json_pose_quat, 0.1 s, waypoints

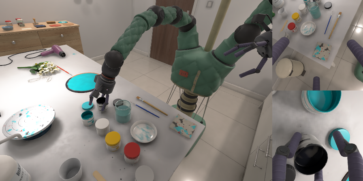R 799 -181 49, 33 -17 -93, 83 -41 38, 63. L 473 227 319, 52 -58 -63, -69 -72 10, 102. Camera 1029 281 497, -60 -55 -59, -70 71 5
{"right": {"position": [0.799, -0.181, 0.049], "rotation": [0.164, 0.834, 0.518, 0.098], "gripper": 0.063}, "left": {"position": [0.473, 0.227, 0.319], "rotation": [0.203, 0.845, -0.315, 0.381], "gripper": 0.102}}

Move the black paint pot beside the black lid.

{"right": {"position": [0.749, -0.216, 0.059], "rotation": [0.149, 0.784, 0.592, 0.113], "gripper": 0.037}, "left": {"rotation": [0.202, 0.845, -0.315, 0.382]}}
